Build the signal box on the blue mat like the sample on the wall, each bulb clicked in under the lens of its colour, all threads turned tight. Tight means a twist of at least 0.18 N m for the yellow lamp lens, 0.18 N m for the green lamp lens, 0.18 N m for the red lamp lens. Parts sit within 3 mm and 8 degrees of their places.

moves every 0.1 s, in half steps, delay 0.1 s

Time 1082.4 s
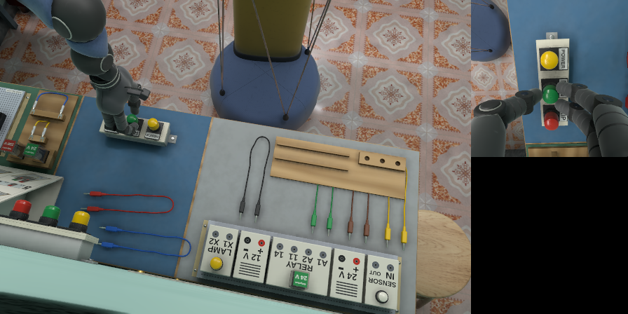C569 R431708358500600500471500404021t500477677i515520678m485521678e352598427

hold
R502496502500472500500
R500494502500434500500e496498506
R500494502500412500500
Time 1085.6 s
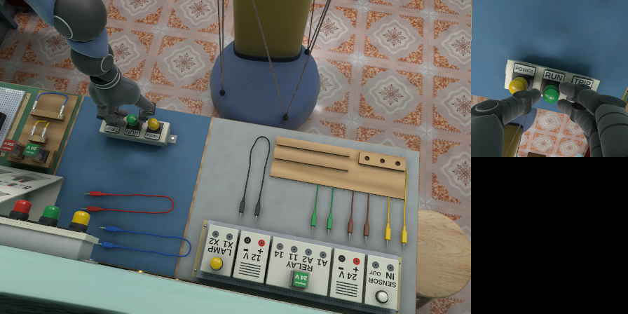C569 R431708358501600500401501485023t500476676i515522678m485522678e356586428

R500498504500424500500t500504500i500495500m500495500
R502500502500446500500t500504500i500495500m500495500e502498500
R502500502500500500500t500501500i500498500m500499500
R504500500500558500500t500505498i500496498m500497498
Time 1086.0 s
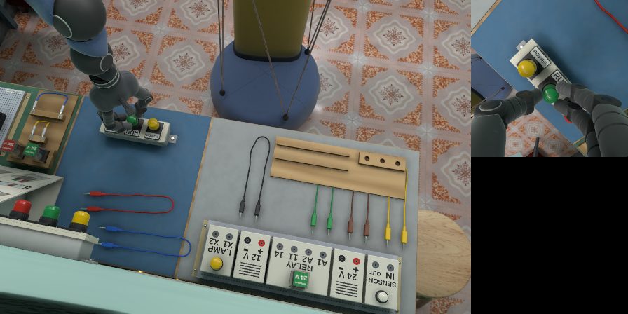C569 R431708358501600500419500441016t500479677i515519679m485518678e357585428

R504500500500590500500t500509496i500493497m500493497e494514498
R502500500500600500500t500511496i500492497m500492497
R502498500498602502500i500491497m500491497e494512500
R502498500498602502500
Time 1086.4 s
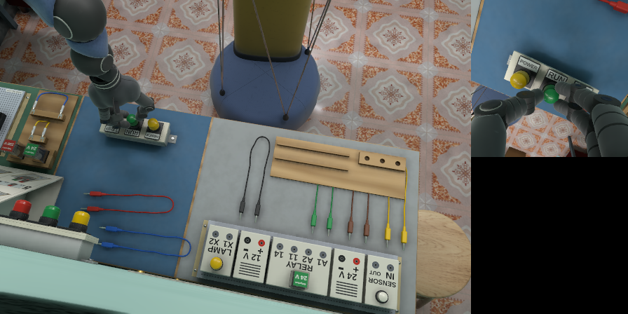C569 R431709358501600500400501491015t500480676i515518678m485518678e356587427

R502498500500600500500e494514500
R500500500500600500500
R500500500500600500500e492512503
R502498500500600500500
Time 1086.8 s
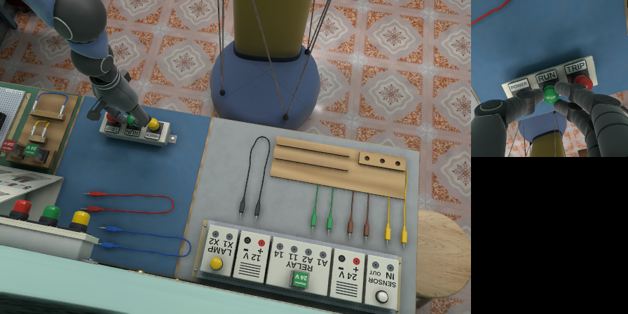C569 R431709357500600500421500561014t500480676i515517678m485517678e356589427

R500498502500600500500e494512502
R500500502498600500500
R500498502498600500500e494514502
R500498502500600500500
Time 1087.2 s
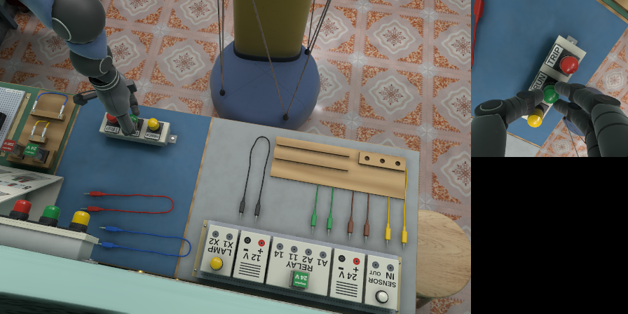C569 R430709357501600499492501600014t500480676i515517678m485517678e354591427

R500500502500600500500e496512500
R500498502500600500500
R502498502500598500500
R502500502500596500500e496512500
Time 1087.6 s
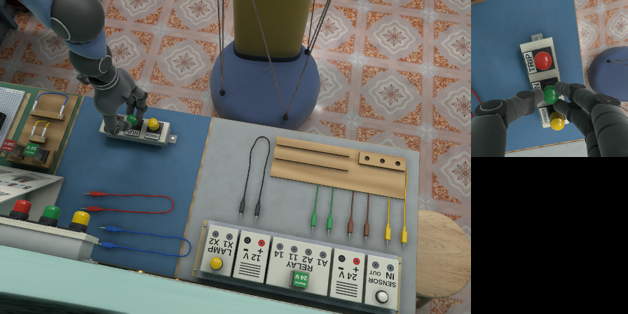C569 R430709357501600500554500584014t500480676i515517678m485517678e354592428

R502500504500594500500
R502498504500596500500e496510502
R502500504500596500500
R502500504500594500500e498510500
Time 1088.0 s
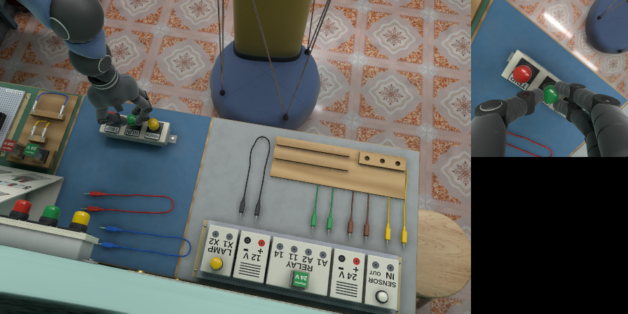C569 R430709358501600500596499529014t500480676i515517678m485517678e353594428

R502498504500594500500
R502498504500596500500
R504500504500594500500e496512500
R504500504500596500500
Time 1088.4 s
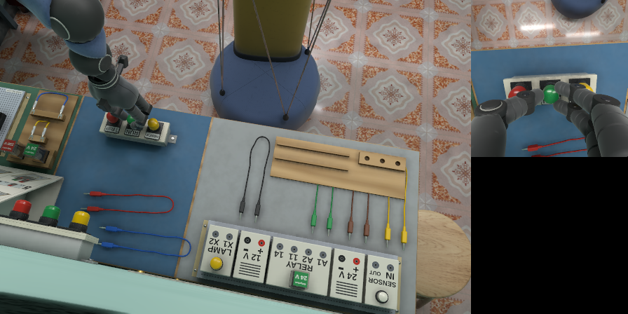C569 R430709358501600500588499453014t500480676i515517678m485517678e352596428

R504498502500596500500e496508502
R504500502500596500500
R504500502500596500500e496510500
R504500502500594500500
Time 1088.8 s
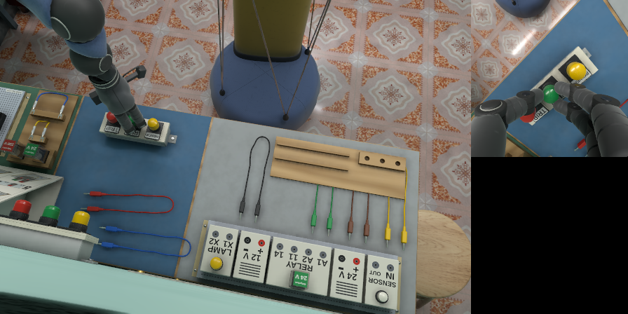C569 R430709358500600500544500410014t500480676i515517678m485517678e352597427

R504500502498594500500e496510502
R504498502498584500500t500507497i500495498m500495498
R504498502500550500500t500502500i500499500m500499500
R502498502500518500500t500499500i500501500m500501500
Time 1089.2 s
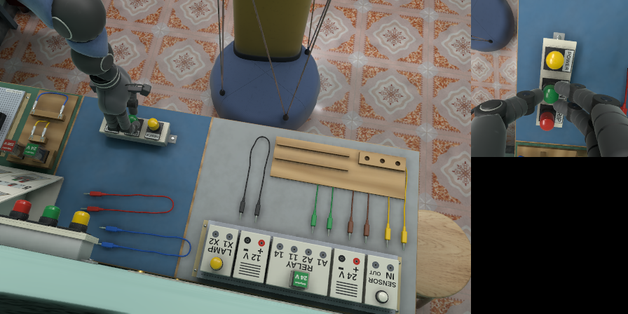C569 R431709358500600499474500403015t500480676i515517678m485517678e352599427

Rt500497500i500502500m500502500
Rt500496500i500504500m500503500
Rm500504500
Ri500503500
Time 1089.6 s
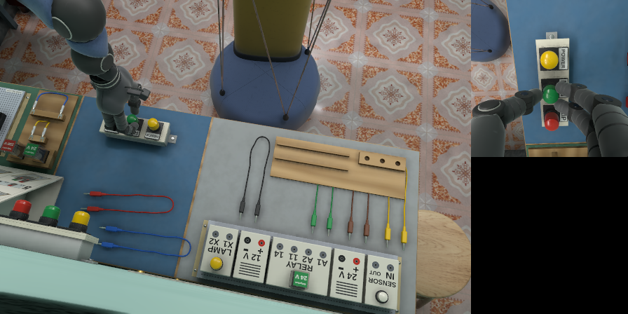C569 R431709358500600500470500404020t500477676i515519678m485519678e352599427

R502496502500488500500i500503500m500503500
R502494502500452500500e498496504
R502494502500420500500
R502494500500406500500i500501500m500501500e498498504
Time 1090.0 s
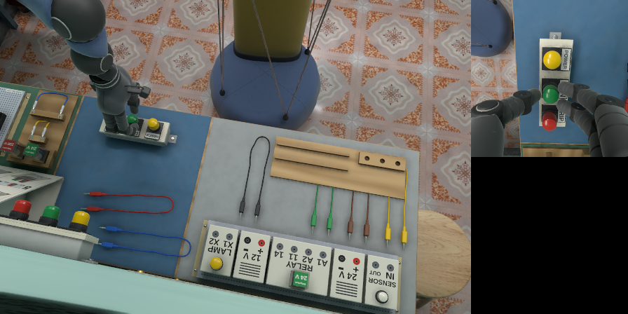C569 R430709358500600500485500401025t500475677i515523678m485523678e352598427

R500494500500404500500
R500494500500402500500e500494504
R500496502500404500500
R502496500500404502500e502494500
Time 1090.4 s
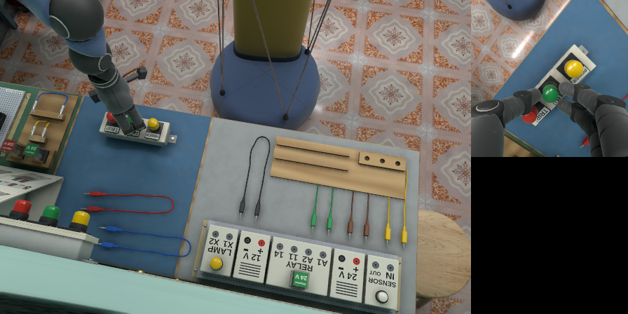C569 R430708358501600500553499415026t500475677i515524678m485524678e352597428

R500498500500404502500
R502498500500402500500e500496502
R502498502500404500500
R502496500500404500500e500494502
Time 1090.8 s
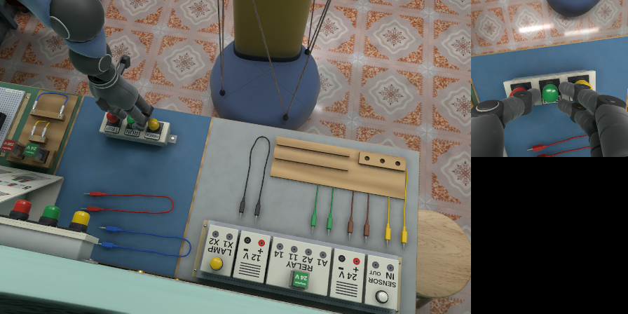C569 R430708358501600500596499471026t500475677i515524678m485524678e353595428

R502496500500404500500
R502496500500404500500e502496502
R502498500500404502500
R504498500500404500500e502496500
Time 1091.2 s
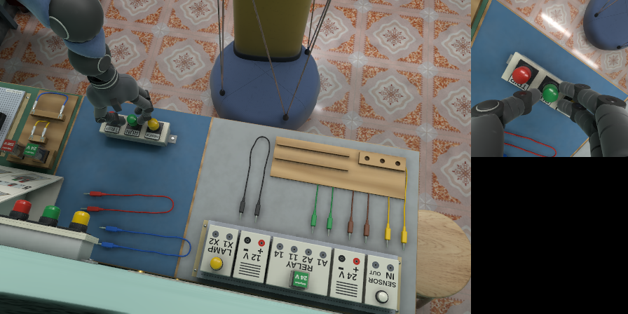C569 R430708358501600500591499541026t500475677i515524678m485524678e353594428

R504496502500402500500
R502496502500404500500e500496502
R504496502500404500500
R504498502500404500500e502494500
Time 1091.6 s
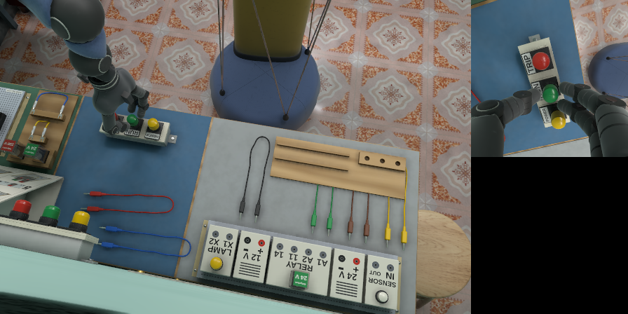C569 R430708357501600500542500591026t500475677i515524678m485524678e354592427

R504498502498404500500
R504496502498402500500e502496502
R504498502500404500500
R504496502500402500500e504494500
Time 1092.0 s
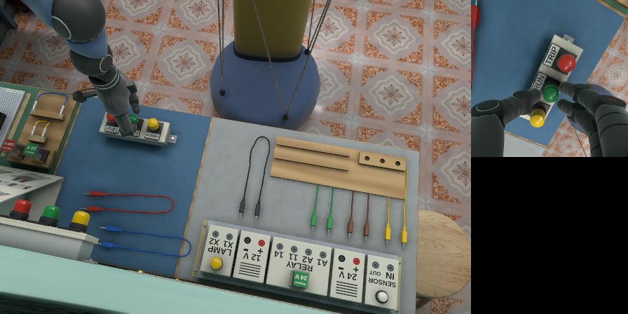C569 R431708357500600499472501596026t500475677i515524678m485524678e355590427

R502496504500404500500
R502496504500404500500e500494504
R502498504500404500500
R502498502500402500500
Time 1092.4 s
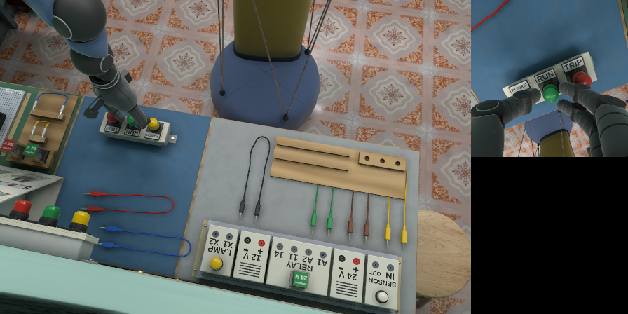C569 R431708358500600500412501547026t500475677i515524678m485524678e356588427

R502498504500402500500e500494504
R502498504500404500500t500505500i500495500m500495500
R502498504500404500500
R502500504500412500500t500505500i500495500e500498502
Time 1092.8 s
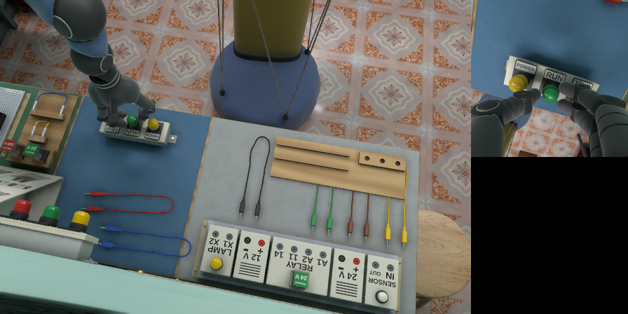C569 R431708358501600500401500485025t500476677i515523678m485523678e356586428

R502500502500434500500t500502500i500495500m500495500
R502500502500474500500t500499500i500499500m500495500
R502500502500532500500t500504499i500498499m500498499
R502500500500576500500t500509497i500495498m500496498e496508500
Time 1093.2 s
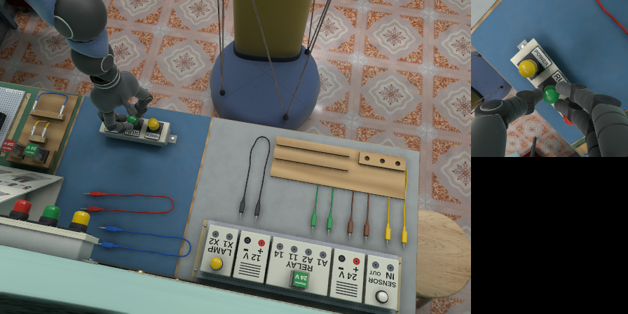C569 R431709358501600500418500442017t500479677i515519679m485518678e357585428

R502500500500596500500t500513495i500492497m500493497
R502498500500600502500m500492497
R502498500500602500500i500492497e494516500
R502498500498602500500m500492497
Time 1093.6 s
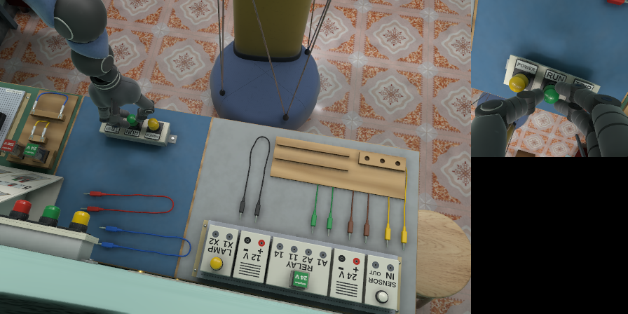C569 R431709358500600500400500501015t500480676i515518678m485518678e356587427

R500498500498600500500e496514500
R500498500500600500500
R500498500500600500500e494512500
R500498502500600500500
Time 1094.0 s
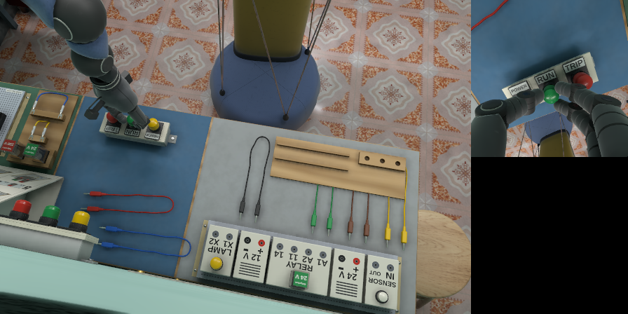C569 R431709357501600500427501569015t500480676i515518678m485518677e355589427

R500498502500598500500e496514500
R500498502500598500500
R500498502500600502500e496514498
R500498502500600502500e496512498
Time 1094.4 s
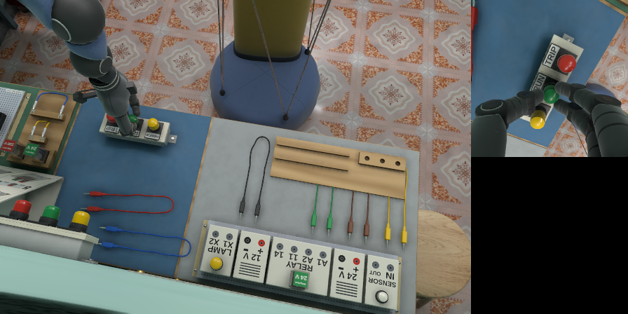C569 R430709357501600500492500600014t500480676i515518677m485518677e354591427

R502498502500600500500e494510502
R502498504498598500500
R502498504498596500500e496512502
R502498504500596500500
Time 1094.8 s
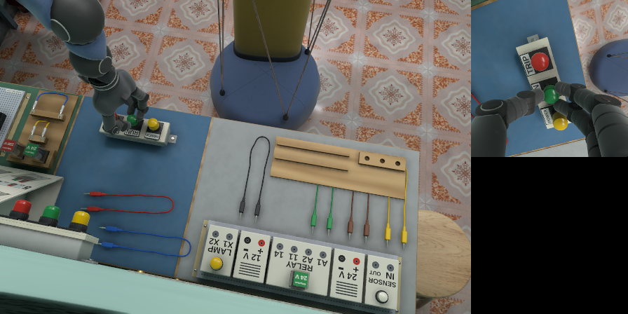C569 R430709357500600500561500579014t500480676i515518677m485518677e354593427

R502498504500594500500e496510502
R502498504500594500500
R502498504500596500500e494512502
R502498504500596500500
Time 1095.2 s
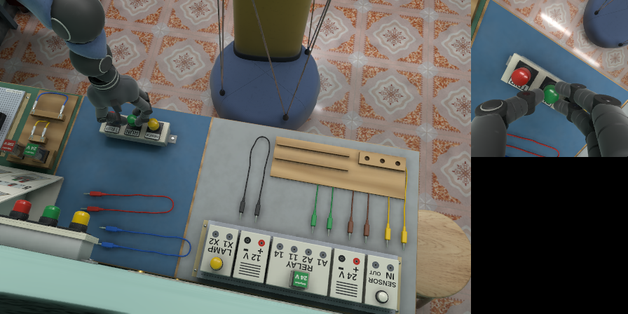C569 R430709358500600499599500513014t500480676i515517677m485518677e353595428

R504498504500596500500e496510500
R504498504500594500500
R504498502500594500500e494510502
R504498502500594500500
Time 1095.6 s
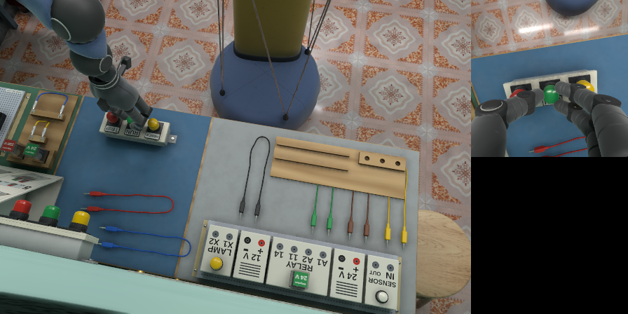C569 R430709358500600500588500452014t500480676i515517677m485518677e352596427

R504498502500594500500e494510502
R504498502498596500500
R504498502498596500500e496510502
R504498502500594500500
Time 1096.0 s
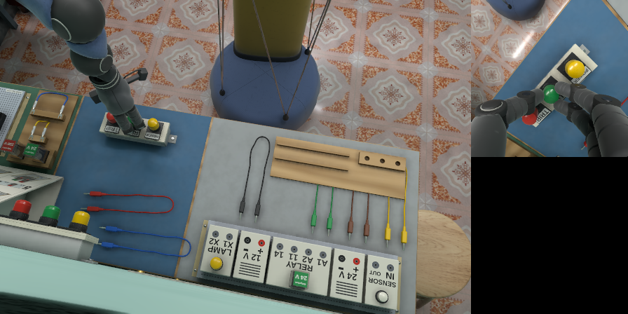C569 R430709358500600500528500404014t500480676i515517677m485518677e352598427

R504498500500594500500t500511496i500493498m500493498e494510502
R504498500500568500500t500505498i500497499m500497499
R504496502500532500500t500499500i500501500m500501500
Rt500498500i500502500m500502500
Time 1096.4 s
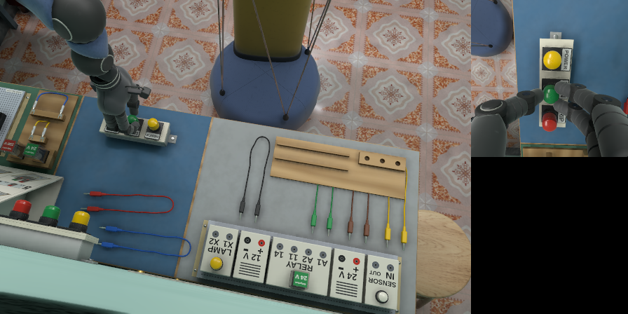C569 R431709358500600500474500403015t500480676i515518678m485518677e352599427

Rt500497500i500503500m500503500
Rt500497500i500504500m500503500
Ri500503500m500503500
hold
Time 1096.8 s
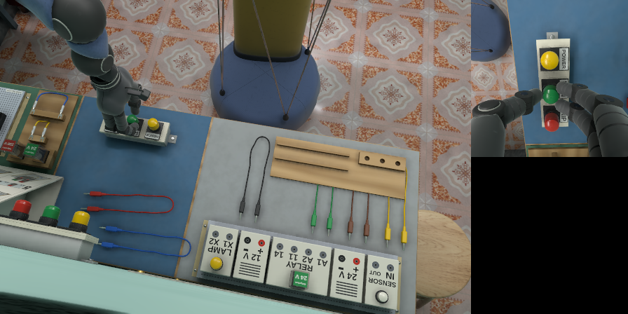C569 R431709358500600500471500404021t500477676i515521678m485521678e352599427

R500496502498472500500t500499500i500502500
R500496502500432500500m500501500e498494506
R500494502500410500500t500499500
R502492500500404500500m500501500
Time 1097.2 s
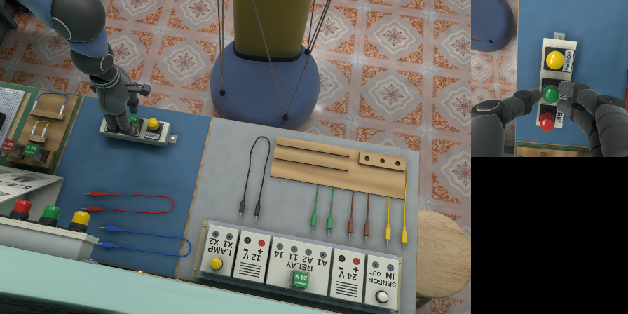C569 R430709358500600500494500400025t500475676i515523678m485523678e352598427

R500494500500406500500e498498504
R500496500500406500500
R502494500500406500500e502492502
R500496502500404502500
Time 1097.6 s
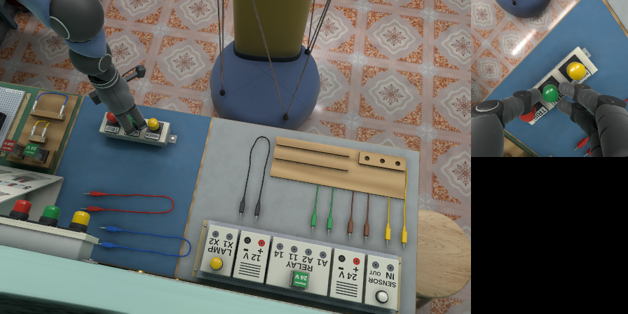C569 R430708358501600500560499420026t500475676i515524678m485524678e352597428

R500496500500406502500
R502498500500406500500e500498502
R502498500500404500500
R502496500500404500500e500496502
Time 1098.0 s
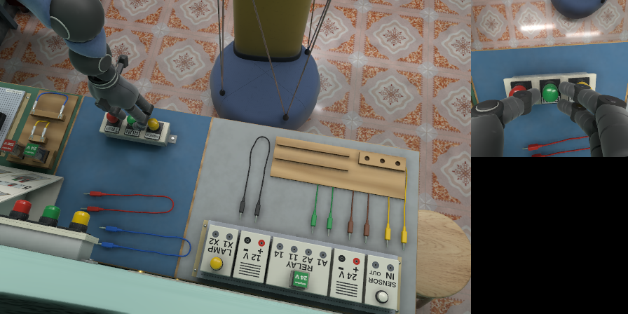C569 R430708358500600500599500486026t500475676i515524678m485524678e353595428

R502496500500404500500
R502496500500402500500e500494502
R504498502500402500500
R504496502500400500500e502494502
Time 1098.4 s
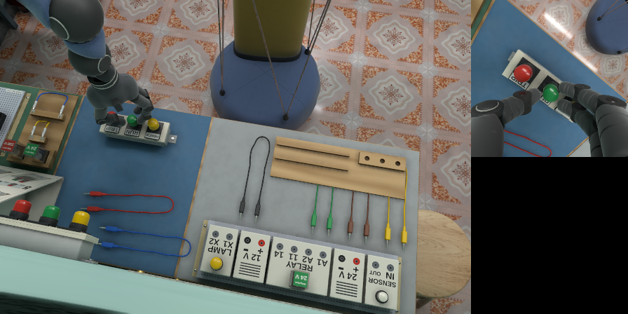C569 R430708358501600500588499547026t500475676i515524678m485524678e353594428

R504498502500402500500
R504496500500402500500e500494502
R504496500500402500500
R504496502498400500500e500494504
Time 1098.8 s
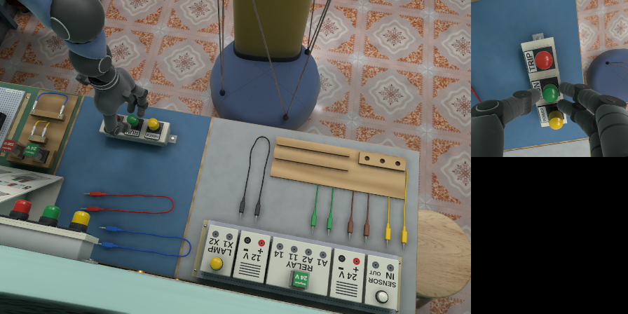C569 R430708357501600500534500594026t500475676i515524678m485524678e354592427

R504498504498400500500
R504496504500400500500
R502498502500402502500e502496500
R502498502500402500500
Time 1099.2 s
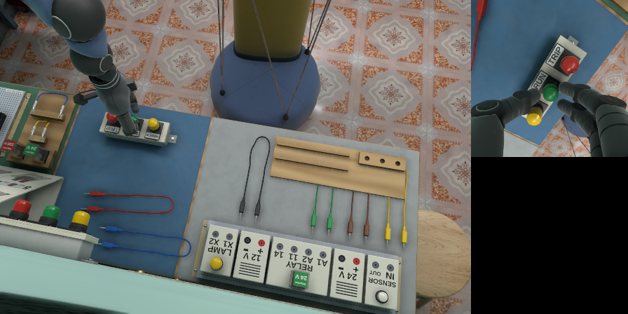C569 R431708357501600500462500593026t500475676i515524678m485524678e355590427

R502496504500402500500e500494504
R502496504500400500500
R504496502500402500500e502492502
R504500504500400500500
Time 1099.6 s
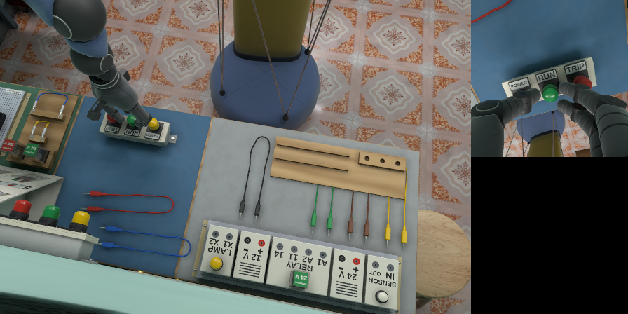C569 R431708358500600500406500535026t500475676i515524678m485524678e356588427

R502500504500402500500t500501500e500496502
R500500504500402500500t500505500i500496500m500496500
R502498502500402500500e500496502
R502500504500412500500t500505500m500496500
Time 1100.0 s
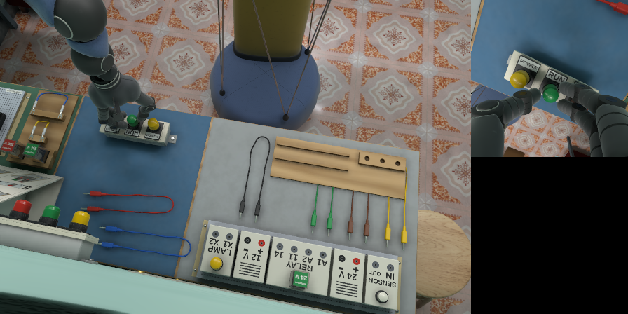C569 R431709358501600500407500463022t500477676i515522678m485522678e356586427

R502500502500434500500t500502500i500496500m500496500
R500500502500478500500t500499500i500496500m500496500
R502500502500540500500i500496500m500501500e498504500
R502500500500582500500t500504499i500499500m500499500
